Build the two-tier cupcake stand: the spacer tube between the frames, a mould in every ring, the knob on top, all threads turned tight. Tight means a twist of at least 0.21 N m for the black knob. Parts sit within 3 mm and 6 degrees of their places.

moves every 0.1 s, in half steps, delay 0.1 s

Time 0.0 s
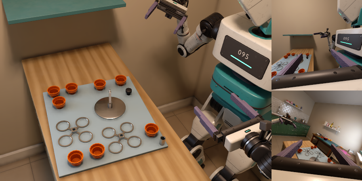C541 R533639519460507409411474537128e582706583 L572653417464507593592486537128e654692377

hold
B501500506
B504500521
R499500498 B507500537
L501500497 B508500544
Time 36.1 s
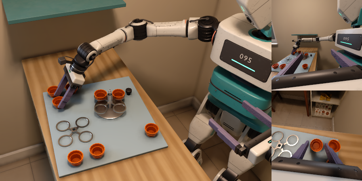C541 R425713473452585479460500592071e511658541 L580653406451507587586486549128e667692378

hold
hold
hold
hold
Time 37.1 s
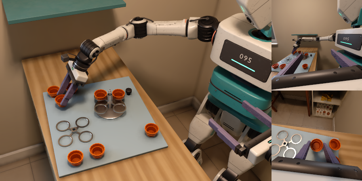C541 R431708472452585478459500591057e511657543 L580653406451507587586486549128e667692378

R604474476500492500500e508484539
R608476476499492498500
R610480475501494497500
R607484474501494497500
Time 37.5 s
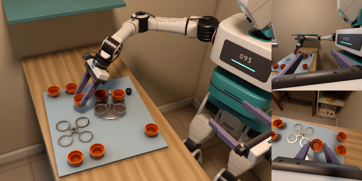C541 R456702466453585475454500589057e513654553 L580653406451507587586486549128e667692378

R595494476499494498500
R578506484499494498500
R545524491
R514536497502498499500
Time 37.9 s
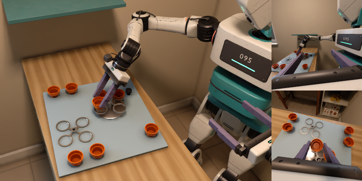C541 R472703462454584473450500587057e514655554 L580653406451507587586486549128e667692378

R502528499
hold
R500500500
hold
hold
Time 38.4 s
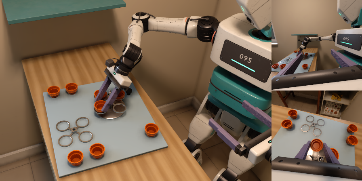C541 R473707462454585473450500587057e514656554 L580653406451507587586486549128e667692378

hold
R500506500
R500512500500500500507
R500510500
R500504500
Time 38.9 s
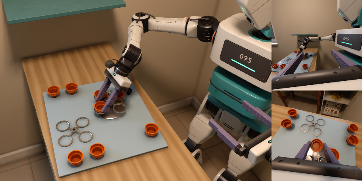C541 R473708462454585473450500587057e514656554 L580653406451507587586486549128e667692378

hold
hold
hold
R505466497500498500500
R515432494501496497500
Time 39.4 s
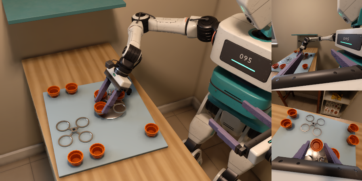C541 R473706462454585473449500586064e514656554 L580653406451507587586486549128e667692378

R542426481501494497500
R569444468501492497506
R588470460503490498500e486488459
R597496457503490498500e487496452
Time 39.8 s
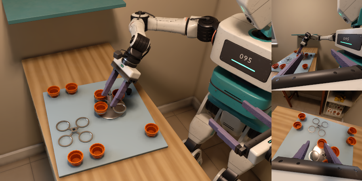C541 R486694455457586471444500583064e512653548 L580653406451507587586486549128e667692378

R601514455502490496500
R599526456502490496500
R597530457502492496500
R597532457502492496500
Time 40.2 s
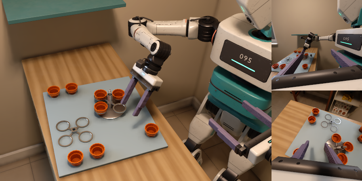C541 R508698446461587470439500579070e509656535 L580653406451507587586486549128e667692378

R594534459501490497500
R585538463501490497500
R555536476501494497500
R525532488
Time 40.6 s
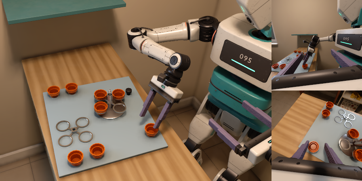C541 R524705438464588469434500575070e510660523 L580653406451507587586486549128e667692378

R507520496
R502506499
hold
hold
R500514500
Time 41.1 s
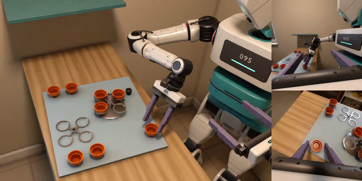C541 R526708437465588469434500575070e510662521 L580653406451507587586486549128e667692378

R500526500
R500526500
R500518500500498500484
R500510500
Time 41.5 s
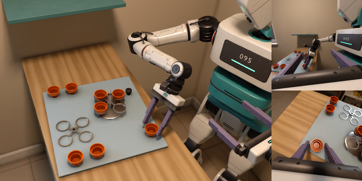C541 R526713437465588469434500575070e511665522 L580653406451507587586486549128e667692378

hold
R500502500
hold
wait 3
R491476508502508499500
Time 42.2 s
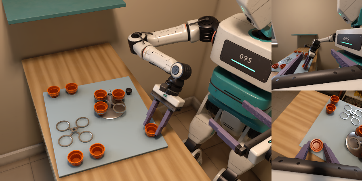C541 R526713437465588468433500575056e511665522 L580653406451507587586486549128e667692378

R478452517502514499500
R454448533500522500500e491468526
R433460552500528500500e492470551
R418470562500530500500e496476562
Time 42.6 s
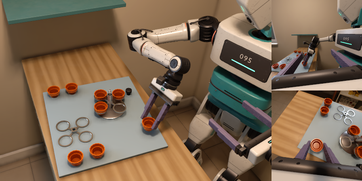C541 R521706441462588473441500581056e510661524 L580653406451507587586486549128e667692378

R416480563500530500500e500480564
R416484563500532500500e503486563
R419490564501530502500e506492556
R434504553501526502500e507498544
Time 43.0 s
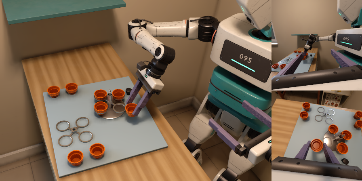C541 R503701455457589481461501592056e510656538 L580653406451507587586486549128e667692378

R450516537501520502500e505500529
R472528520
R491534508500504500500
R500522500
